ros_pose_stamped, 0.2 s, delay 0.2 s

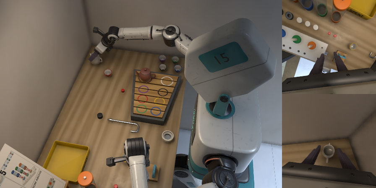R 732 -500 61, 56 -17 -81, -28 -96 0, 72. L 330 220 138, 0 0 -100, 52 -86 0, 41. Base. Camera 231 609 1159, 13 -62 -78, -98 -19 -1
right_pose: {position: {x: 0.7317, y: -0.5001, z: 0.0608}, orientation: {x: 0.942, y: -0.132, z: 0.306, w: 0.045}}
right_gripper: {position: 0.0724}
left_pose: {position: {x: 0.3298, y: 0.2198, z: 0.1377}, orientation: {x: -0.964, y: -0.268, z: -0.001, w: 0.000}}
left_gripper: {position: 0.0410}
base: {forward: 0.0000, left: 0.0000, turn_left: 0.000}

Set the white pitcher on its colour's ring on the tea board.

right_pose: {position: {x: 0.7319, y: -0.4996, z: 0.0250}, orientation: {x: 0.942, y: -0.132, z: 0.306, w: 0.045}}
left_pose: {position: {x: 0.3299, y: 0.2199, z: 0.1376}, orientation: {x: -0.964, y: -0.268, z: -0.001, w: 0.000}}
